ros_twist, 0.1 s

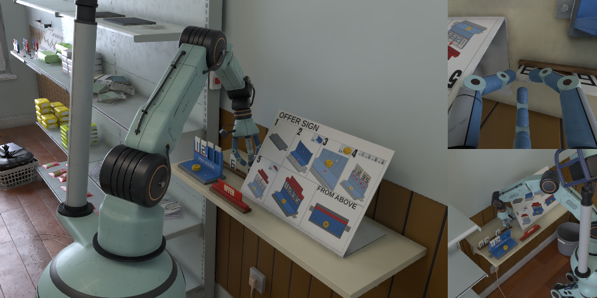R 492 206 935, 0 -29 -96, 51 82 -25, 23, tips 0 -19 146, 17 10 146, -17 10 147. Base. Camera -404 -780 1527, 57 72 -38, 79 -61 3

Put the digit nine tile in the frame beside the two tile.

twist: {linear: {x: -0.005, y: -0.003, z: -0.041}, angular: {x: 0.00, y: -0.12, z: 0.04}}
gripper: {position: 0.023}
thumb: {thumb_x: 0.000, thumb_y: 0.000, thumb_z: 0.000}
index: {index_x: 0.000, index_y: 0.000, index_z: 0.000}
middle: {middle_x: 0.000, middle_y: 0.000, middle_z: 0.000}
cmd_vel: {linear: {x: 0.000, y: 0.000}, angular: {z: 0.00}}
